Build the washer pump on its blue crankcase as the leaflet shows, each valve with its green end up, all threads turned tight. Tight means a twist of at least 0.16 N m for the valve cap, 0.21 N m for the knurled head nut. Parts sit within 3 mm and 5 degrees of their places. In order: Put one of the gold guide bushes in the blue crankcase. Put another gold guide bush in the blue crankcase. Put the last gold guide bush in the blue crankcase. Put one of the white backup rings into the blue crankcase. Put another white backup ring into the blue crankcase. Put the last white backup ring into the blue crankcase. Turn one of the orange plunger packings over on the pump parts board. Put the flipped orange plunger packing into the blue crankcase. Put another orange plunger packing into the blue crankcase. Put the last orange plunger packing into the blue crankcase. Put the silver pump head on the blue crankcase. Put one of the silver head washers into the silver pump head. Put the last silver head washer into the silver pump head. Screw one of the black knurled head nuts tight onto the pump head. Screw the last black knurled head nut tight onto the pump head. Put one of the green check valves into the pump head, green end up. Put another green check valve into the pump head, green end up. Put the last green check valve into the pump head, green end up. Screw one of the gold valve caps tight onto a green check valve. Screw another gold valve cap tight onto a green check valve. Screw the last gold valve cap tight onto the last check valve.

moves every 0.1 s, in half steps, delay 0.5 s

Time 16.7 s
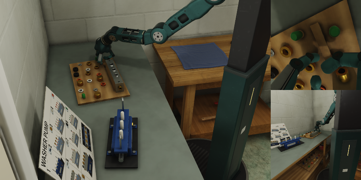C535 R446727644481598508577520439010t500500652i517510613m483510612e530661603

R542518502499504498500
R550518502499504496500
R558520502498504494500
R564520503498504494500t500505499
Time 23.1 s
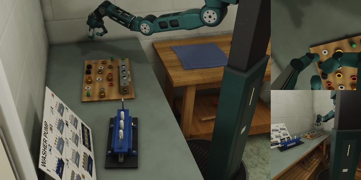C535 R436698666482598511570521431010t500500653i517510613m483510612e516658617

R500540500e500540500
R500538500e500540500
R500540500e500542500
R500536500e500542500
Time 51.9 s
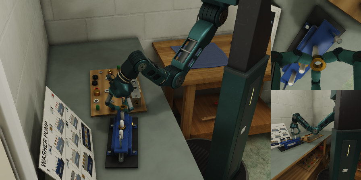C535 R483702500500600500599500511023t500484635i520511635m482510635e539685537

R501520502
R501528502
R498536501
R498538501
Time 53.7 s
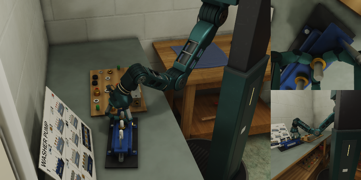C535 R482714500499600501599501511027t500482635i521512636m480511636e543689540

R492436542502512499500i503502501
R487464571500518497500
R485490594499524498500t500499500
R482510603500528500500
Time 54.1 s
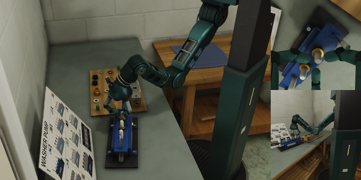C535 R482700500499600500599501510038t500475635i525514636m477513635e539684536

R482522603500528500500
R483526600500528500500
R484528599502528499500
R483528600502528499500
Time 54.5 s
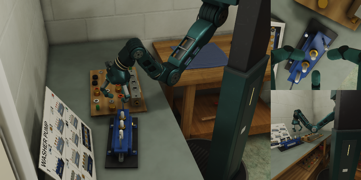C535 R479692514499600500600501498048t500468636i528516637m472516637e534682540

R483528600500528500500
R483528600500528500500
R483528600502528499500
R483528600503528500500
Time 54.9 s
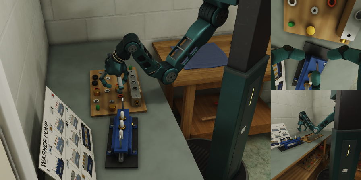C535 R475697536499600500597501476048t500468636i528516637m472516637e533688552

R484530599501526502500
R484528599500526500500
R483528600500528500500
R483528600500528500500
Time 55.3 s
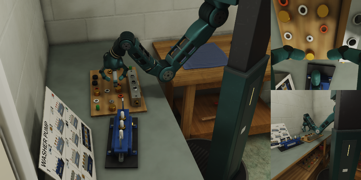C535 R472703559500600500590500456048t500468636i528516637m472516637e532692564

R481528599501528502500
R483528600501528502500
R484528599500526500500
R485528596500526500500
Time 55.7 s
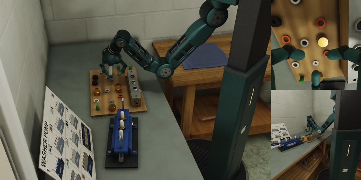C535 R468709580500600500579500439048t500468636i528516637m472516637e532694574

R484528592503526500500
R485526578503522500500
R490524561501516502500
R494520541501512502500
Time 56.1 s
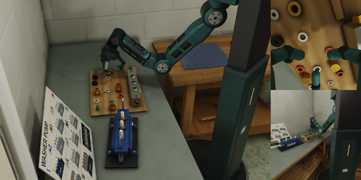C535 R464716602500600499565499424048t500468636i528516637m472516637e531693584

R497516522
R497508510500502500500
hold
R500500500
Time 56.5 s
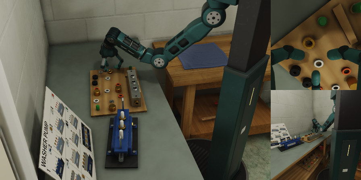C535 R461721620500600500551500414048t500468636i528516637m472516637e529690592

hold
R502504499t500502500i498499500m502499500
R502518499t500504500i496498500m504498500
R500532500
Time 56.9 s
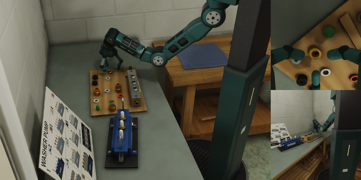C535 R460724623500600499548500413048t500468636i528516637m472516637e529689593

R500534500t500503500i495497500m505497500
R500530500t500505500i495497500m505497500
R500520500t500505500i495497500m505497500
R500512500i495497500m505497500
R500508500t500503500i495497500m505497500
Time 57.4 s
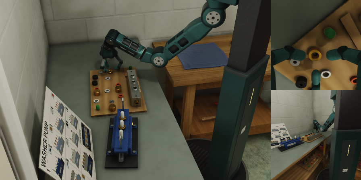C535 R461727623500600500548500413042t500471636i525515637m475515637e530690593

Rt500503500m504497500
Rt500499500i499500500m501500500
Rt500500499i497498498m503498498
Rt500502498i495497497m504498497
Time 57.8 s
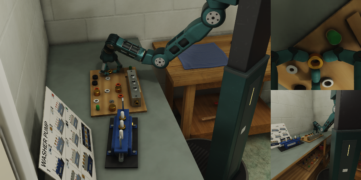C535 R460732623500600500549500413029t500476636i519511636m481511637e531691593

Ri496497498
Rt500503499i495497498m504498498
hold
Rt500504498i494496497m506496497
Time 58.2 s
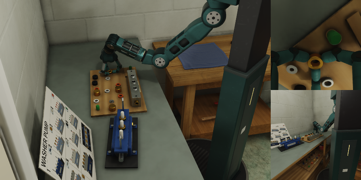C535 R460732623500600500549500413027t500476636i518511636m482510636e531691593

R500494500t500510495i487492492m513492492
R498478501t500515491i480488485m519489485
R487454506t500516490i480488484m520488484
R476442509t500514491i481488485m518489485
R469448512t500513492i482489486m517490487
R466462512t500513493i483489488m516491489
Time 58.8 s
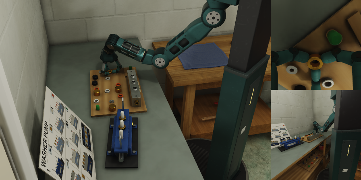C535 R460732623500600500548500413025t500477635i517510635m483510635e531691593

R470476511t500512493i484490488m515491489
R479486506i484490489m514491490
R490492503t500511493i485490489m514492490
R496496501501500502500t500511494i485491490m513492491
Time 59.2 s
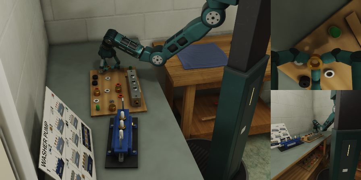C535 R457722624500600500549500413023t500478635i517510635m485509635e525685594

R500500500i486491490m513492491
Rt500510494i486491490m512492491
Ri486491490 B499500501
Ri487491491m512492492 B492500511
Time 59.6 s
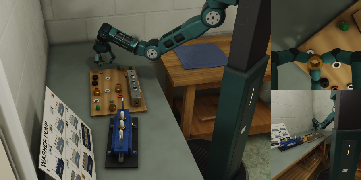C535 R451718626500600499548499413023t500478635i517510635m484509635e521680596

Ri487491491m512492492 B478499528
R503496495i487491491m512492492 B464499546
R506492488i487491491m512492492 B457498554
Ri487491491m511492492 B457498555
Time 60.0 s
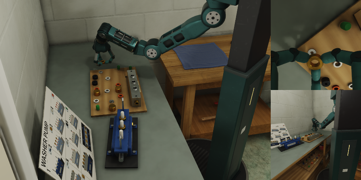C535 R451718626500600500548500413023t500478636i517510635m484509635e521680595

Ri487491491m511492492 B464498547
Ri488491491m511492492 B477499529
Rt500509495i488491491m511492492 B492500512
R495504509i488491491m511492492 B503500510
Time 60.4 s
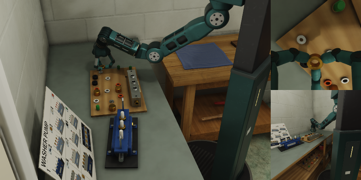C535 R454718605500600500556500417023t500478635i517510636m484509636e528680577

Ri488491491m511492492 B508500523
R497502500i488491491m511492492 B511500541
R501500494i488491491m511492492 B514500555
R501498494i488490491m511492492 B516501564
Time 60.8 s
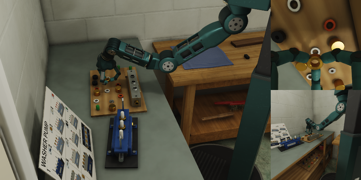C535 R462717577499600500566501425023t500478635i517510636m484509636e536680562

Ri488490491m511492492 B518501570
R499500498i488490491m511492492 B518501572
Ri488490491m511492492 B518501569
Ri488490491m511492492 B516501564
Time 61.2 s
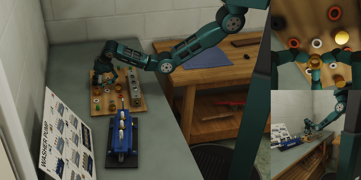C535 R456718566500600500572500431024t500478636i517510636m484509636e531680556

Ri488490491m511492492 B514501555
R501500502i489490491m511492492 B511500542
R501500504i489490491m510492492 B507500527
R499500506i489490491m510492492 B503500512
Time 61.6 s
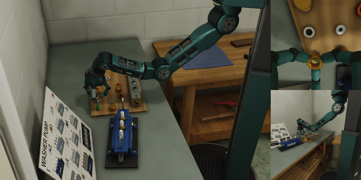C535 R449718530500600500586500450023t500478636i517510636m484509636e525680540

R501498504i489490491m510492492
Rt500510494i489490491m511492492
Ri489490491m511492492
Ri489490491m511492492
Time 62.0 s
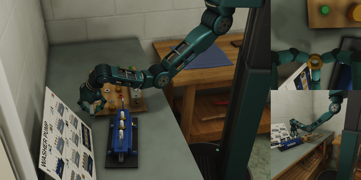C535 R449718511500600500592500461023t500478636i517510636m484509636e523680529

Ri489489491m511492492
Ri489489491m511492492
R500498500i489489491m510492492
Ri489489491m510492492
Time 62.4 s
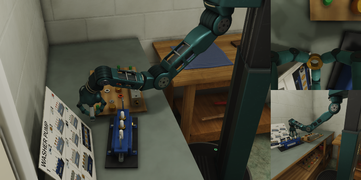C535 R450718510500600500592500462023t500478636i517510635m484509636e523680529

Ri489489491m510492492
R502500499i489489491m510492492
R508494491500498500500i489489491m510492492
R518488481500496500500i489489491m510492492
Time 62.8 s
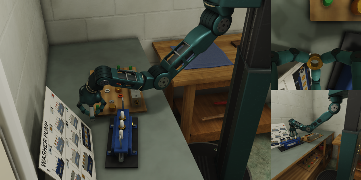C535 R450718510500600500592500462023t500478636i517510635m484509636e523680529

R533480461500492500500i489489491m510492492
R548472444500488500500i489489492m510492493
R556464433500486500500i489489492m510492493
R563462428502484499500i489489492m510492493
R564462426502484499500i489489491m510492493
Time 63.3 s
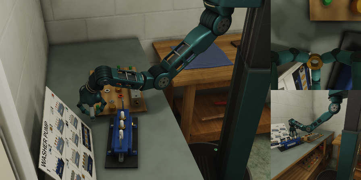C535 R451717508500600500593500463023t500478636i517510635m484509635e524680528

R564462426499484498500i489489491m510492493
R561464429499484498500i489489491m510492493
R558468434499486498500i489489491m510492493
R549474443500488500500i489489491m510492493
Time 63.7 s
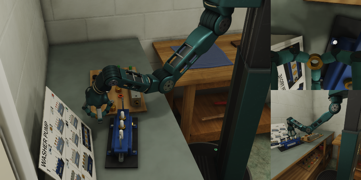C535 R461710496499600500596501471023t500478636i517510636m484509636e529682521

R540480453500490500500i489489492m509492493
R528492468500492497500i489489492m509492493
R518500481i489489491m509492493
R508502491500498500500i490489491m509492493
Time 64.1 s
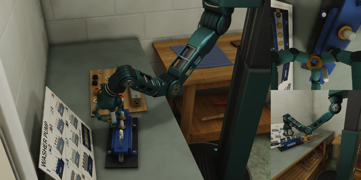C535 R475703480500600500599500483023t500478636i517510636m484509636e535681513

Ri490489491m509492493
Ri490489492m509492493
Ri490489492m509492493
R501502502i489489492m509492493
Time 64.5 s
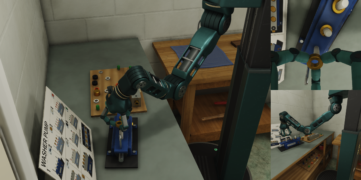C535 R483699471500600500599500490023t500478636i517510636m484509636e538679508

R500516503i490489491m509492493
R498532507501500502500i490489491m509492493
R498534507i490489491m509492493
R500526503i490489491m509492493
R500528500t500511493i490488491m509492493
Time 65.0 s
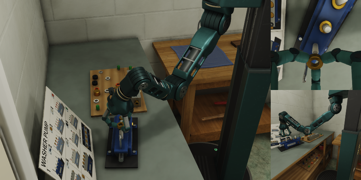C535 R483700470500600500600500490023t500478636i517510636m484509636e538680508

R500536500i490489491m509492493
R500540500i489488491m510491493
R500534500i489488491m510491492
R500522500t500511493i489488491m510491492
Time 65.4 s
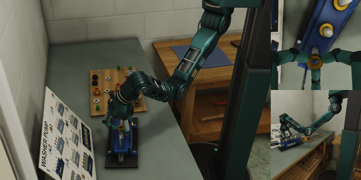C535 R483706471499600501600501490023t500478636i517510635m484509636e540683510

R501510502i489488491m510491492
Ri489488491m510491492
Ri489488491m510491492
Ri489488491m510491492
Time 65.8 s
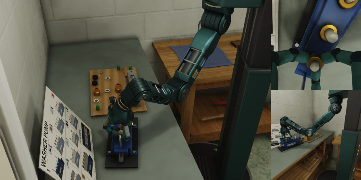C535 R483714471500600501600501490023t500478635i517510635m484509636e542686512

Ri489488491m510491492
Rt500509495i490491493m508492494
Rt500503498i496496498m503497498
R500496500t500499500i500500501m500500501
R500494500t500499500i501500500m499500500
R500490500t500499499i501501499m499501499
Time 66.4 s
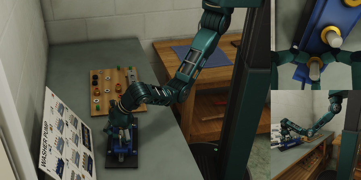C535 R483715471499600501600501490023t500478635i517510635m484509635e542686512

R498474501t500498500i501501499m498501499
R498456501t500495500i505503499m495503499
R499436506t500491502i510506500m489506500
R496422514502504499500t500494501i508505501m491505501
R483430539502510499500
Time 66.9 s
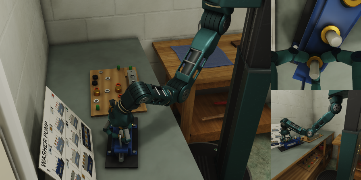C535 R483715471499600501600501490027t500476636i518511637m482510637e542686512

R471450566500516500500
R463476585500520500500
R458494595500522500500
R457508598500522500500
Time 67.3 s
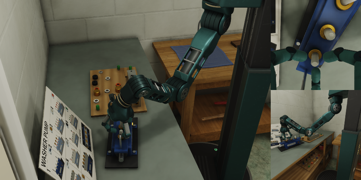C535 R483704472499600501600501490042t500469637i525514636m476514636e538681509

R457514598500522500500
R459516596500524500500
R459516596500524500500
R457516598500522500500
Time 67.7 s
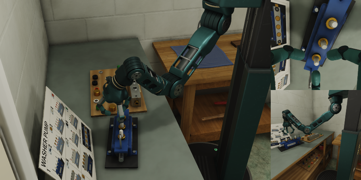C535 R476694487499600501597501478048t500468637i527516637m472516636e532680516

R457516598500522500500
R459516596500524500500
R459516596500524500500
R459520596500522500500
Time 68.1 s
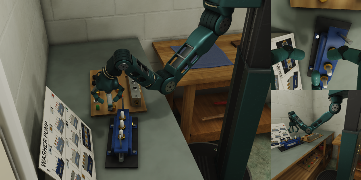C535 R467697508500600500592500461048t500468637i528516637m472516636e527683527

R459528593501522502500
R465544584501520502500
R471558569500516500500
R482564545500510500500
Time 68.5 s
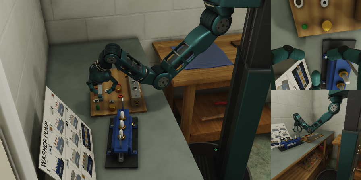C535 R458701530500600500584500445048t500468637i528516637m472516636e522683538

R491562520501506502500
R498550507
R501532502
R500516500
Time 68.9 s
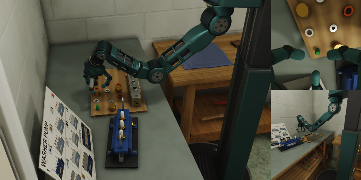C535 R450709549500600500574499433048t500468637i528516637m472516636e520683548

hold
hold
hold
R502522499t500505500i496497500m504497500
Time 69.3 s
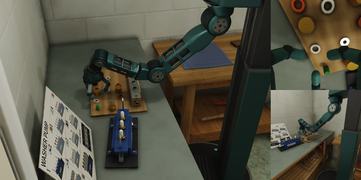C535 R448721553500600500571500430048t500468637i528516637m472516636e522685549

R503544500
R501546502i496497500m504497500
R498532501t500505500i496497500m504497500
R500522500i496497500m504497500
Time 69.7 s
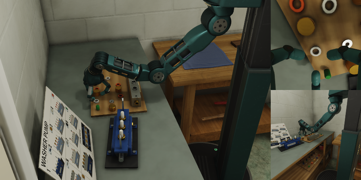C535 R448722553500600500571500430048t500468637i528516637m472516636e522686549

R500512500t500504500i496497500m504497500
R500506500t500503500i496497500m504498500
Rt500503500i496498500m504498500
Rt500503500i496498500m504498500
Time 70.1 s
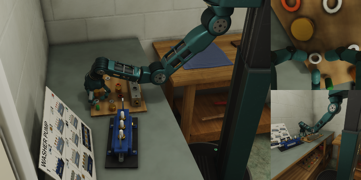C535 R448731554500600500571500430037t500473637i523513637m477513637e524688550

Rt500503500i496498500m504498500
R502506499t500499500i499500500m501500500
Rt500501499i497498498m503498498
Ri496498497m504498497
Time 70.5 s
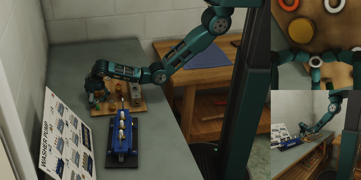C535 R448732554500600500571500430026t500478636i518510636m482511636e524688550

Rt500502499i497498498
R500504500t500503498i495497497m505497497
R500492500t500509495i488493492m512493492
R500472500t500514491i481489485m519489485
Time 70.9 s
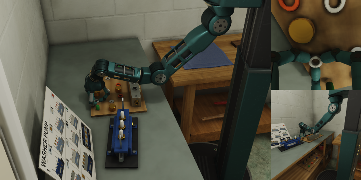C535 R448732554500600500571500430024t500479636i517510636m483510636e524688550

R500442497t500515491i480488484m520488484
R504422492500498500500t500513492i481489484m519489484
R513416472500492500500t500511494m518489485
R523422449500486500500t500510494i482490485m517490486
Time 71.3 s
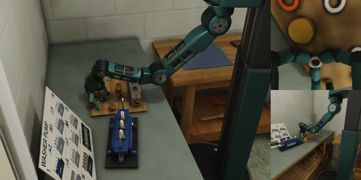C535 R448732554500600500571500430022t500480635i516509635m484509635e524688550

R530440428502480499500t500509495i483490486m516491487
R534454414502476499500i484491487m515491488
R539466408499474498500t500508496
R541474407499474498500
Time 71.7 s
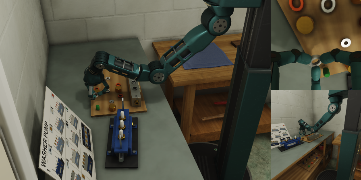C535 R450714549499600500574500433020t500482634i516509636m485509635e522685548

R539478408499476498500i485491488m514492489
R541478407500476500500t500507497
R540478405500474500500
R540480405499474498500
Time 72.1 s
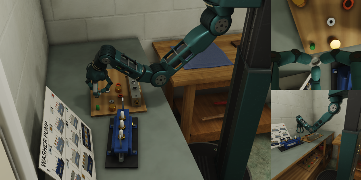C535 R457706533500600500584501445020t500481634i516509636m485509635e524685539

R540480405499474498500
R539480408500474500500
R541480407500474500500t500507497i486492488m513493490
R541482407499474498500
